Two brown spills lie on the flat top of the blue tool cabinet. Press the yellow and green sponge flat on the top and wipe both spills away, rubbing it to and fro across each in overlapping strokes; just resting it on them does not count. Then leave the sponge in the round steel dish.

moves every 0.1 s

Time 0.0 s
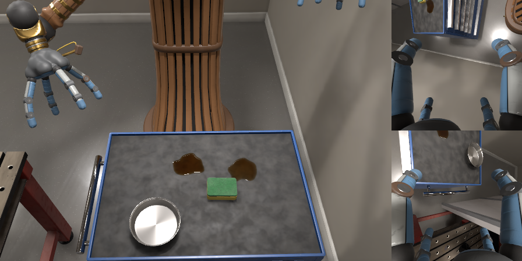C551 R403683421535576445433480429195t500390679i609500679m500609679r391500679e346692536 L623657528493583444423531556195t500610679i610500679m500390679r390500679e582577479

R501499501 L501500501
R505500500t500506500i494500500m500494500r506500500
R511501497501499498500t500512500i489500500m500489500r511500500
R523504493503499496500t500511500i489500500m500489500r511500500 L500500502
R535507488505498494500t500508500i489500500m500489500r511500500
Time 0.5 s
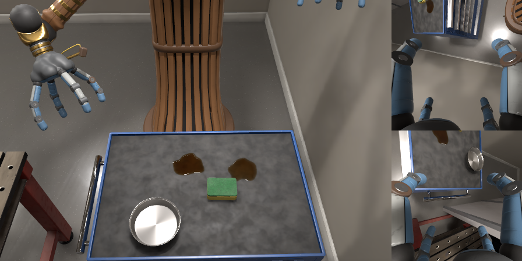C551 R411685418539576448433485427176t500402679i598500679m500598679r402500679e348692532 L623657528493583444423531556195t500610679i610500679m500390679r390500679e582577479

R544508485506498493500t500505500i496500500m500496500r504500500e514497470
R547508484507498493500t500505500i496500500m500496500r504500500e515496469
R548508484507497492500t500497500i496500500m500496500r504500500e518499469
R548509484506497492500t500505501i483500501m500483501r517500501e521501470
R548509484506497492500t500501500i499500500m500499500r501500500e522501471
